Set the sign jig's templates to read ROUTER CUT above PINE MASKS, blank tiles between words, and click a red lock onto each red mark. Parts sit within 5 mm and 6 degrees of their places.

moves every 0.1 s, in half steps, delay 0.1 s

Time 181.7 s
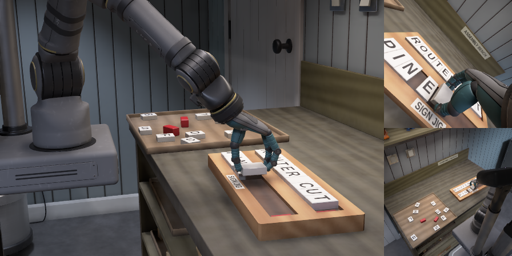C513 R524579497500600500598500517042t513511604i518566605m503566605e441486515

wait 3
R501500502
R502500504
hold
hold
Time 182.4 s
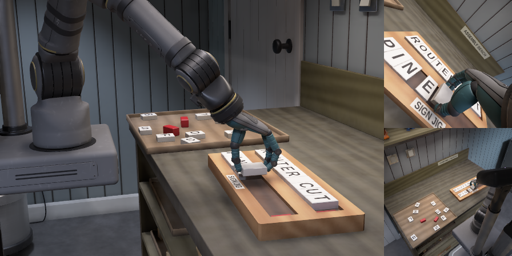C513 R524579497500600500598500517042t513511604i518566605m503566605e441486515

hold
R500508500498500501500
R500514500
R500516500
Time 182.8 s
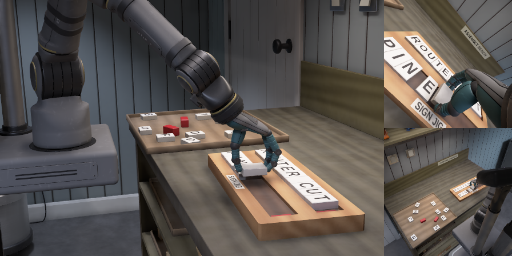C513 R524580497500600499598500517042t513511604i518566605m503566605e442486514

R500512504
R499508512
R497504521
R495502528
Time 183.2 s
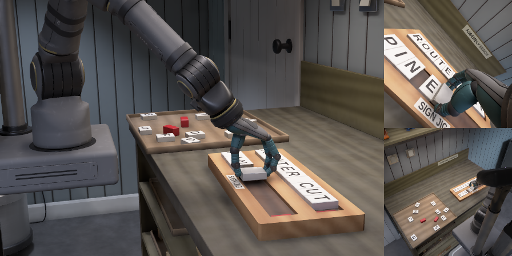C513 R524582499500600499598500517042t513511604i518566605m503566605e442486514

R494500531
R496502524
R499502512
R502504504
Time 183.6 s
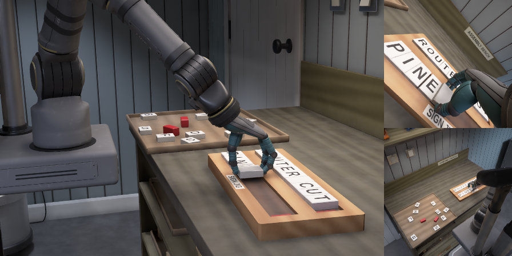C513 R523583503500600499598500517042t513511604i518566605m503566605e441485516

R503504501t500511499i500493499m500496499
R502504499t500504500i500498500m500498500
R500504500t500499500i500501500m500501500
Rt500499500
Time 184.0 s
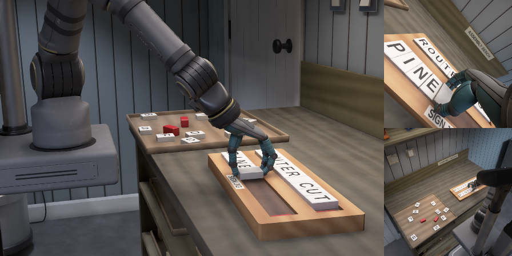C513 R523583503500600499598500517044t513510605i518567605m503567605e441486515

Rt500499500i500502500m500502500
Rt500498500i500502500m500503500
Rt500495500i500505500m500505500
Rt500496500
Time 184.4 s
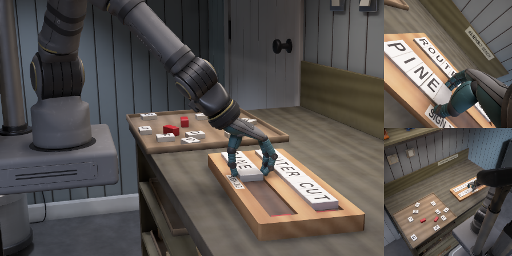C513 R523584503500600499598500517050t513507605i518570605m503570605e441486515

Rt500498500
R502496499m501501500
R502490499i500501500
R502482504500498500500
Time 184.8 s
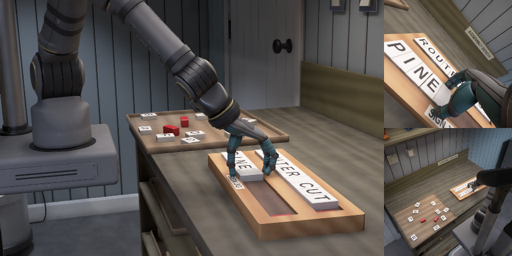C513 R523583503500600499598500517054t512505605i518572605m503572605e441486515

R503474512
R505470531500494500500
R510470559500488500500
R516474594500482500500
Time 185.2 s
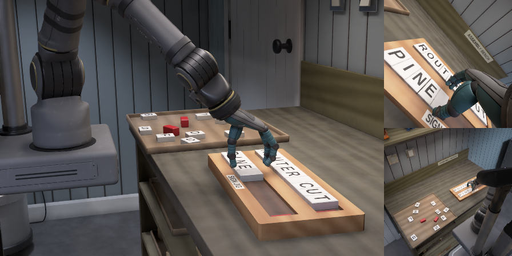C513 R524578508500600499598500521055t512505605i518573605m504572605e441483519

R521480622500476500500
R521488642501472502500
R522494653501470502500
R518500655500470500500
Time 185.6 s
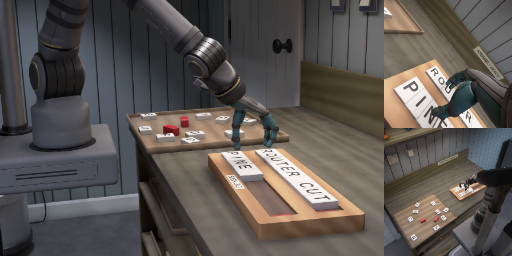C513 R528576531500600499593501536055t512505605i518573605m504572605e443481526

R516500655500470500500
R512500655500470500500
R509500654502470499500
R505500654502470499500
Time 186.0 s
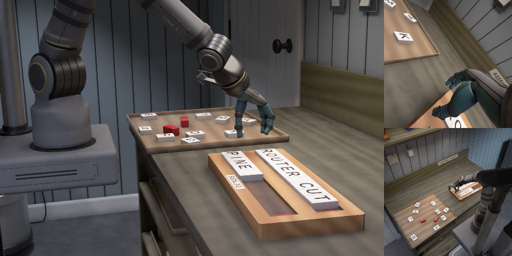C513 R530576559500600499585501552055t512505605i518573605m504572605e448481533

R500500654502470499500
R496498654500470500500
R491500654501470502500
R487498653500470500500
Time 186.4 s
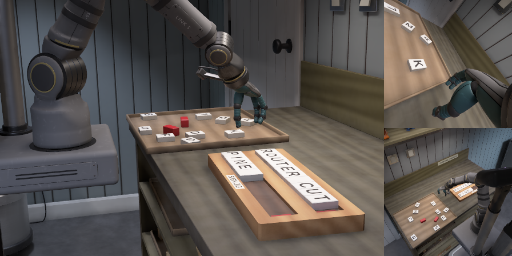C513 R530576586500600499574501567055t512505605i518573605m504572605e454483542

R482500653502470499500
R478500653502470499500
R473502653502470499500
R471504652502470499500
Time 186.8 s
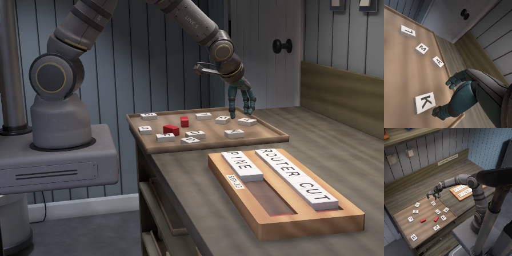C513 R526576614500600499560501580055t512505605i518573605m504572605e459486553

R466510652502470499500
R465518646502472499500
R465524635500474500500
R470524613500478500500
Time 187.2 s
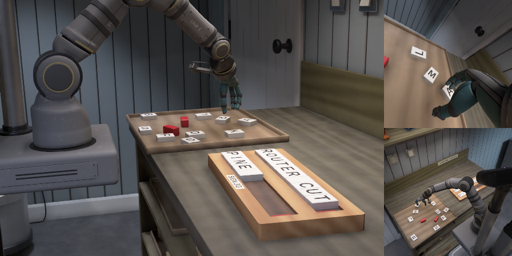C513 R520579640500600499546501589055t512505605i518573605m504572605e463493566

R479518580502484499500
R489512547502490499500
hold
R498502505
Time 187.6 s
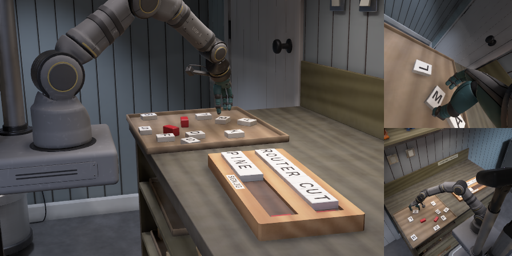C513 R517582651500600499538500592055t512505605i518573605m504572605e465499572

hold
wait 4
R500498496
hold
hold
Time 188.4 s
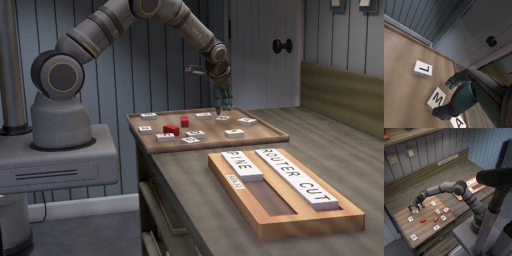C513 R517582651501600500538500592055t512505605i518573605m504572605e465498572

R501498497
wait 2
R501510497
R501522497
R500530500
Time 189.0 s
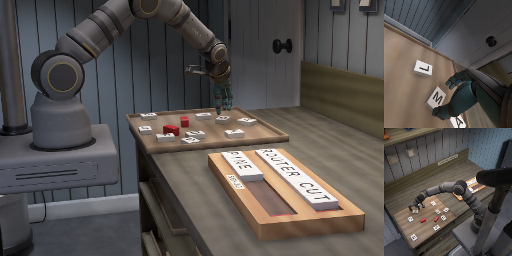C513 R517582651501600500538500592055t512505605i518573605m504572605e466499572

R500530500
R500524500
R501516497t500502500i500497500m500497500
R501508497t500504500i500494500m500495500
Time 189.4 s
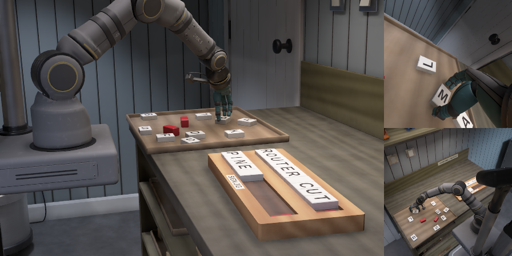C513 R517587651501600500538500592054t512505605i518573605m504572605e467501573

Rt500504500m500495500
Rt500504500i500495500m500495500
Rt500504500i500495500m500495500
Rt500499500i500495500m500495500
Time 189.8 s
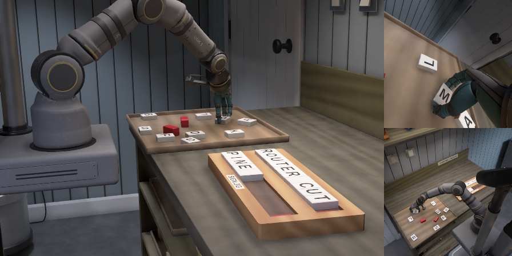C513 R517588651501600500538500592044t513509605i518566605m504566605e467501573

Rt500503500i500499500m500499500
Rt501509499i500497499m500499499
Rt501516498i500495499m500498499
R501488497i500493499m500496499
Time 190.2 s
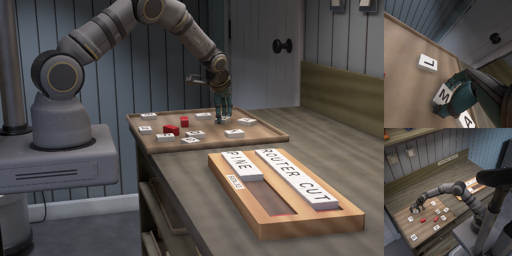C513 R517588651501600500538500592043t513510604i518566605m504566605e467501573

R501474497t500515498i500490499m500494499
R500460496m500493499
R502452490
R506450471501504502500
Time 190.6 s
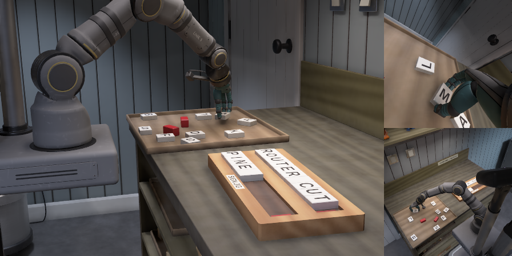C513 R517583650501600500538500592042t513511604i518565605m504566605e466499572

R512452444501510502500
R520464405500518500500
R524476370500524500500
R529488346500528500500
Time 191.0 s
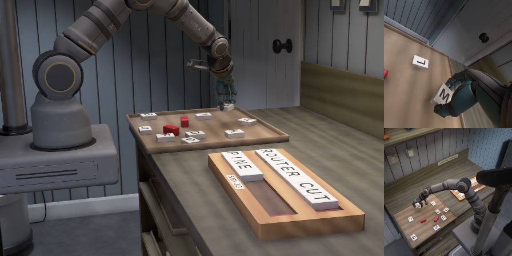C513 R520576636500600500547500588042t513511604i518565605m504566605e462491563

R530494335500530500500
R528498331498532501500
R526500330498532501500
R523500329498530501500
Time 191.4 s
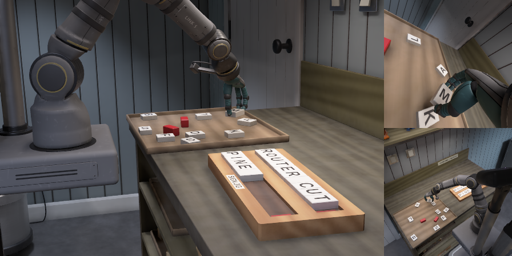C513 R525575607501600500563500578042t512511604i518565605m504566605e457485548

R521500330500530500500e465480437
R517500330501532502500
R514500329501532502500
R509500328498532501500
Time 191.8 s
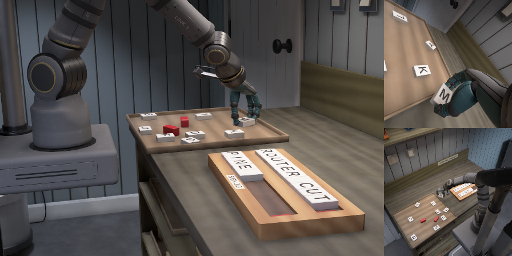C513 R528575577500600501576499565042t512511604i518565605m504566605e451482537

R505500328498532501500
R501500330498532501500
R499500329500532500500
R494500329500530500500
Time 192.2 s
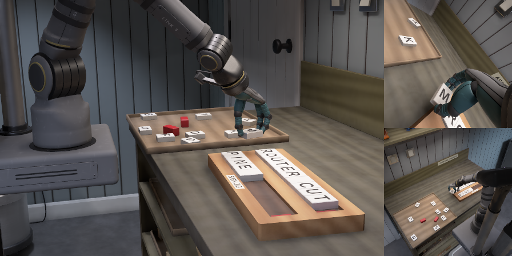C513 R529575547500600500587500549042t512511604i518565605m504566605e445481529

R492500328500530500500
R490506329498530501500t502514499i499491499
R489510331498532501500
R487514341498530501500
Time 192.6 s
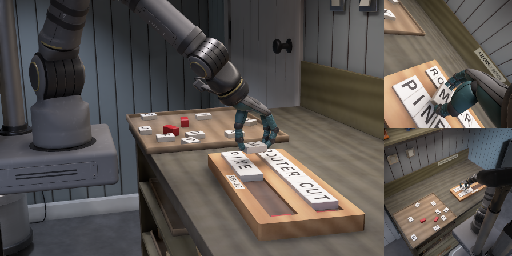C513 R527576516500600500595500531042t513510605i518565605m504565605e442483521

R486516359500526500500
R489514395500520500500
R493510431500514500500
R498506466t500515498m500495499
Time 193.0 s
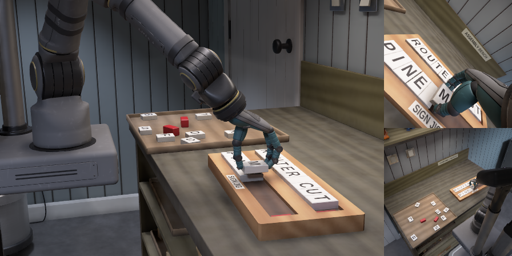C513 R525579496500600501598500518042t514510605i517565605m504565605e442486514

hold
hold
hold
hold
hold
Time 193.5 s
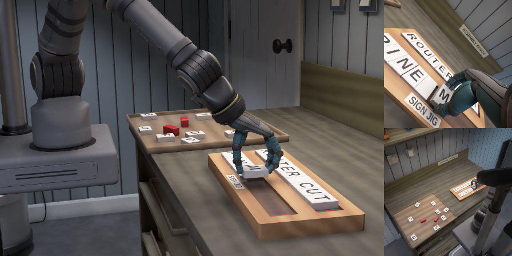C513 R525579494500600500598500517042t513510605i517565605m504565605e442487514

hold
R502500504
hold
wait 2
R501508502
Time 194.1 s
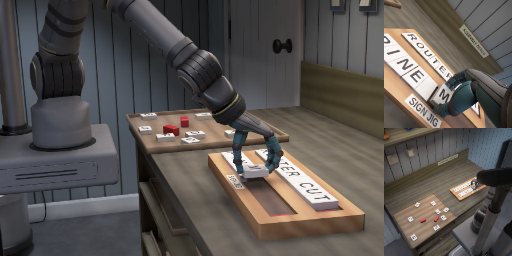C513 R525579494500600500598500517042t513510605i517565605m504565605e442487514

R502514504500498500500
R500518504t499515498
R500514504
R499512503
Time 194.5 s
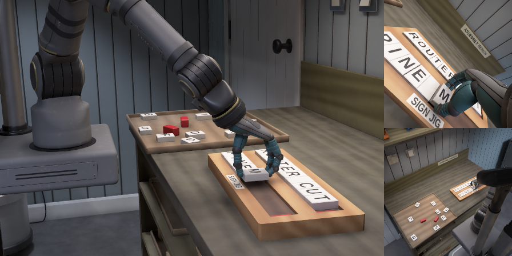C513 R525582495500600500598500518042t512510605i517565605m504565606e443488512

R501512502t500511499i500493499m500496499
Rt500504500i500498500m500498500
Rt501499500i500501500m500501500
R500502500t501499500i500501500m500501500
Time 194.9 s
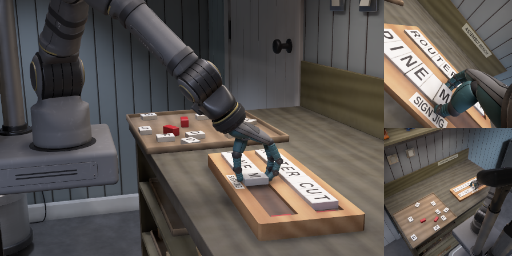C513 R525583495500600500598500518044t512509605i518566606m503566606e443488512

Rt500498500i500502500m500502500
Rt500498500i500502500m500502500
Rt500495500i500506500m500507500
Rt500497500m500508500
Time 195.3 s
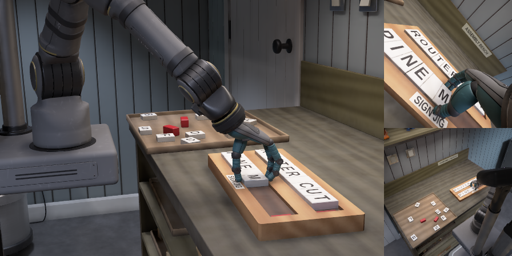C513 R525584495500600500598500518049t512506605i518569606m503569606e443489512

Rt500499500m500507500
R503496501m500505499
R501490502
R500482504m500499500
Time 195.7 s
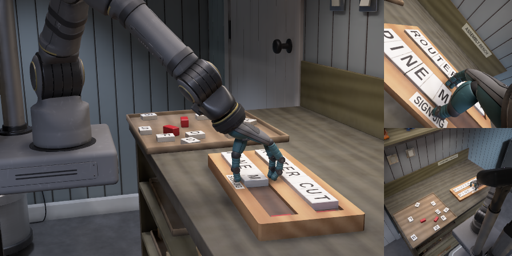C513 R525583495500600500598500518056t512505605i518573605m503576605e443488512

R501474511500498500500m500497500
R503470531500494500500
R506470566500490500500
R507474602500486500500t500504500i500496500m500496500
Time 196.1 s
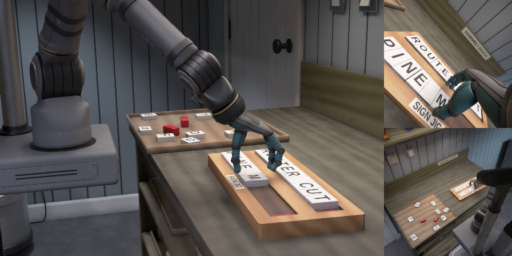C513 R525578500500600500598500521055t512505605i518573605m503573605e442485516

R509480635500482500500m500495500
R510488656500480500500i500496500m500495500
R511494664500478500500t500503500i500496500m500496500
R511498669501478502500t500504500
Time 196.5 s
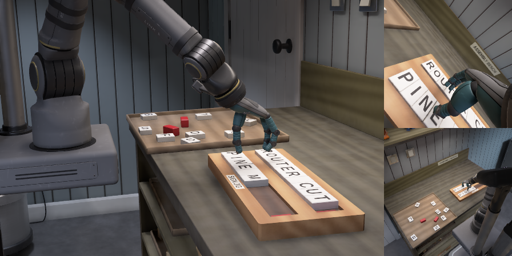C513 R527576526501600500595500532046t512509605i518568606m503568605e442481525

R511500669501476502500m500499500
R511500669500476500500t500500499m500499500
R511500669500476500500t500502500i500498500
R511500669500478500500t500501500i500501500
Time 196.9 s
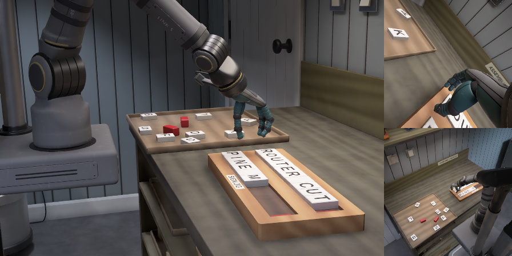C513 R529576556500600500589500545042t513512604i518566606m503566605e446480534

R512500670500478500500t500501500i500501500
R512500670502478499500i500501500
R512498670502476499500
R510498671502476499500
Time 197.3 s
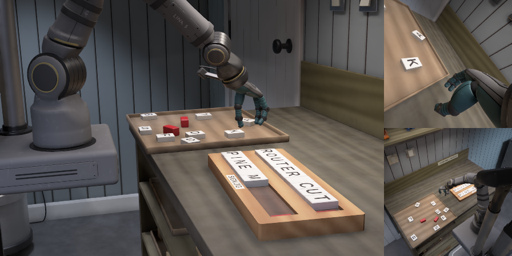C513 R531576585500600500582500557041t513513604i518566606m503566605e453482545

R510500671500476500500
R510506671500476500500
R509512669500478500500
R509518663502478499500
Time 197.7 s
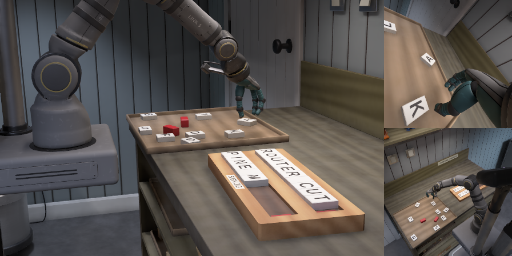C513 R533577616499600500573501568041t513513604i518566606m503566605e460488560

R508522652501480497500
R507524626501482497500
R504520591502488499500
R503512554502492499500
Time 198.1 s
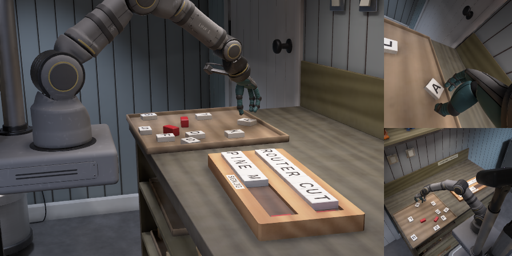C513 R534581639500600499565501576041t513513604i518566606m503566605e465499573

R502506523
hold
hold
hold
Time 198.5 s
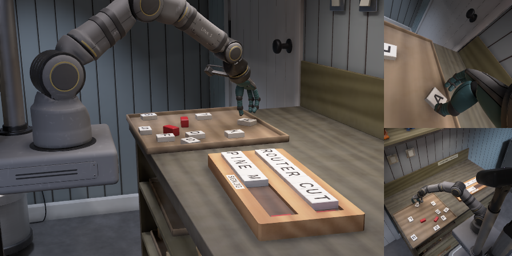C513 R535582642500600500564500577041t513513604i518566606m503566605e466501575

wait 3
R500498496
hold
hold
R499498498
hold
hold
R502510499
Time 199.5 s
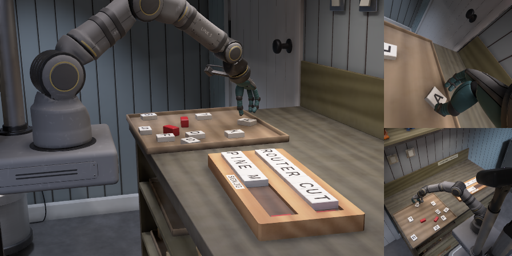C513 R535581642500600500564500577041t513513604i518566606m503566605e466501575

R502524499
R502532499
R499532498
R499526498
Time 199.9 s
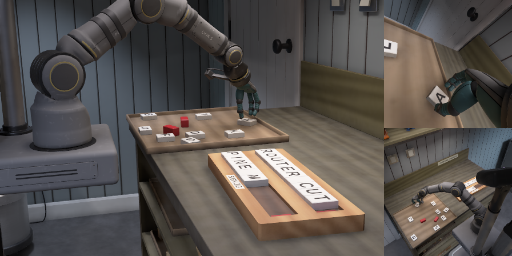C513 R535585642500600500564500577041t513513604i518566606m503566605e467503575

R499518498t500503500i500497500m500498500
Rt500505500i500495500m500495500
R501504497i500494500
Rt500504500i500494500m500495500
